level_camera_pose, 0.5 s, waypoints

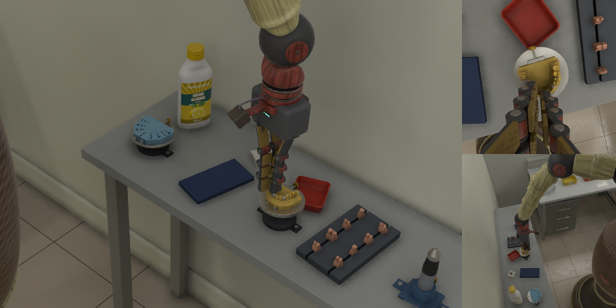R 114 849 991, 1 100 0, 59 0 -81, 3. Camera 947, 3 63 78, 100 -5 0
R528712498501600500559500419003

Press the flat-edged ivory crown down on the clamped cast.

R528714498501600500559500419000
